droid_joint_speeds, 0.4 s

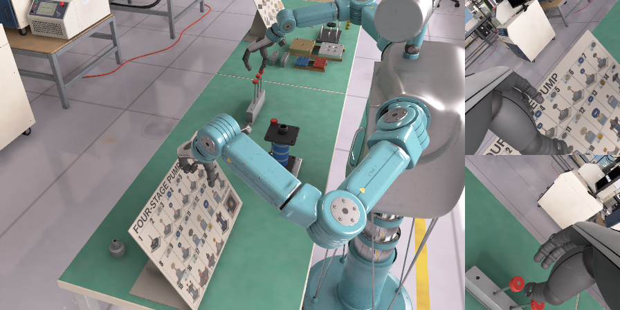R joints 111 66 -115 90 82 -44 24, 571 -404 1020, 0 0 -100, 100 9 0, 32, tips 15 24 124, 24 71 125, 7 71 125. L joints 64 70 -37 96 88 -76 2, 506 386 1108, -5 -13 -99, -94 34 0, 44, tips 15 -6 124, 15 -87 125, 6 -44 74. Torso joints 338. Base. Camera 191 1106 1783, 24 -75 -62, -95 -30 0

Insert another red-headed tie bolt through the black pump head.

[-0.20, -0.03, -0.02, -0.04, -0.12, 0.20, 0.08, 0.66, 0.000, 0.000, 0.000, 0.000, 0.000, 0.000, 0.000, 0.000, 0.000, 0.00, 0.00, 0.00, 0.00, 0.00, 0.00, 0.00, 0.54, 0.000, 0.000, 0.000, 0.000, 0.000, 0.000, 0.000, 0.000, 0.000, 0.000, 0.000, 0.000, 0.000]
